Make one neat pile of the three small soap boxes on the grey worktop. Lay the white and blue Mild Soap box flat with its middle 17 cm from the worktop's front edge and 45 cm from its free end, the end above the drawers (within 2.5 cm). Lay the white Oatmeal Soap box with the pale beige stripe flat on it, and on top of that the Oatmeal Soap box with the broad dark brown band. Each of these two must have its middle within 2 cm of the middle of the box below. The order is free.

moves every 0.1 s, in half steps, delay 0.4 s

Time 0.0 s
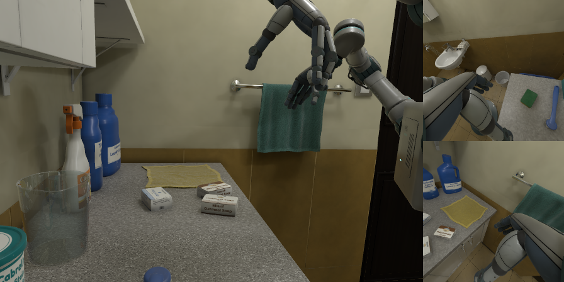C510 R569511479474593474460514590093t515490622i521603619m504605623r487605619l472601598e644480537 L529494370467594493422477558093t515510622i521397619m504395623r487394619l472398598e609456401

hold
L497502499499502498500
L488512499496506495500
L473528499489516490500e480504494
L456546500480528485500e466506489
L438566504474540481500e454512486
L422582512472554478500e441520483
L407594523471564476500e432526481
L398606541472574478500e426532477
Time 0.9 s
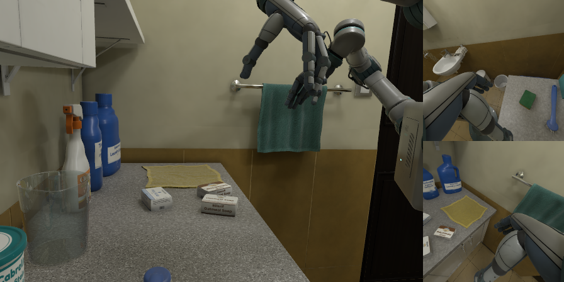C510 R570511479474593474460514590093t515490622i521603619m504605623r487605619l472601598e644480537 L526498370472595490426485566093t515510622i521397619m504395623r487394619l472398598e607457401

L392618563478582481500e426540473
L393624587486588484500e427546470
L399624611495592489500e429552465
L412618629502592495500e434556462
L429600636509586500500e442558461
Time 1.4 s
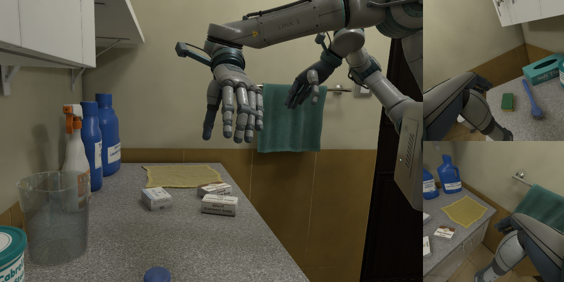C510 R569511479474593474460514590093t515490622i521603619m504605623r487605619l472601598e644480537 L499526378484596477483520596093t515510622i521397619m504395623r487394619l472398598e585465394

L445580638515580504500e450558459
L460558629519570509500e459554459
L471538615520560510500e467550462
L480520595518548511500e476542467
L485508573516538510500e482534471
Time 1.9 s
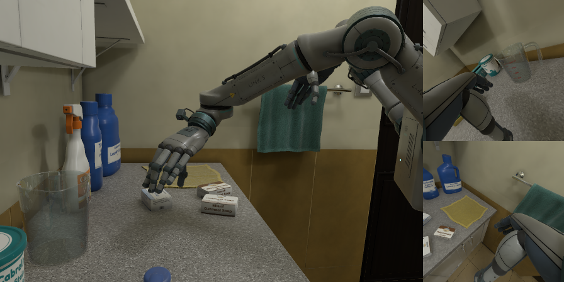C510 R569511479474593474460514590093t515490622i521603619m504605623r487605619l472601598e644480537 L477556412477597495559518578093t515510622i521397619m504395623r487394619l472398598e568481386

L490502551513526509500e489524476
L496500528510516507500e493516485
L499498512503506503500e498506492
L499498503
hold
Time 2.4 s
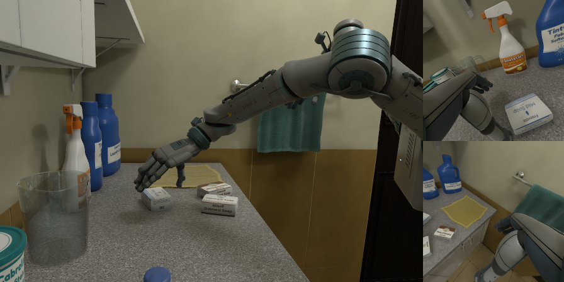C510 R569511479474593474460514590093t515490622i521603619m504605623r487605619l472601598e644480537 L471561435472594518584515551093t515510622i521397619m504395623r487394619l472398598e562490379

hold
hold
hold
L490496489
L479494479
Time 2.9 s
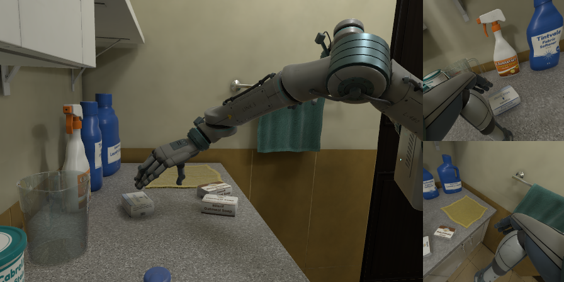C510 R569511479474593474460514590093t515490622i521603619m504605623r487605619l472601598e644480537 L471561438471593521586516548093t515510622i521397619m504395623r487394619l472398598e562492378

L468490469
L461488463502502499500
L464490466
L473492475
L486494489
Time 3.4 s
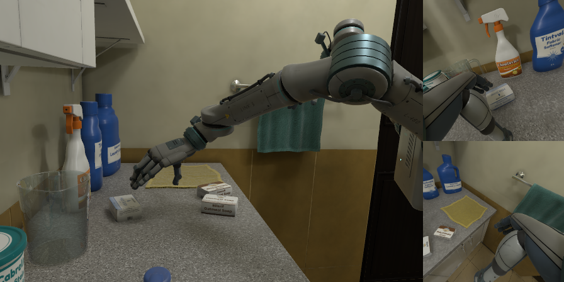C510 R569511479474593474460514590093t515490622i521603619m504605623r487605619l472601598e644480537 L468560435471593521586516548093t515510622i521397619m504395623r487394619l472398598e561493377

hold
hold
hold
L486506498501500502500t500494500i500505502m500506500r500506500l500504502
L469512495t500488500i500511503m500512500r500512500l500508504
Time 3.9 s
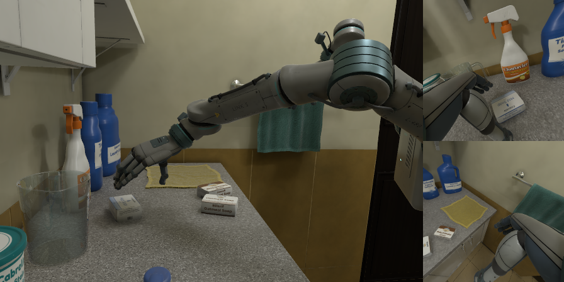C510 R569511479474593474460514590093t515490622i521603619m504605623r487605619l472601598e644480537 L461558428472593522587515548093t515510622i521397619m504395623r487394619l472398598e561495374

L454526495t500488500i500511503m500512500r500512500
L448540497t500489500i500510502m500512500r500511500l500505503
L460554505499500503500t500488500i500509501m500512500r500511500l500506502
L479560512t500489500i500512501m500512500r500511500l501507503
L492550510t500492500i500508501m500511500r500511500l501507503
L496546506t499505500i500507500m500505500r500504500l500506502
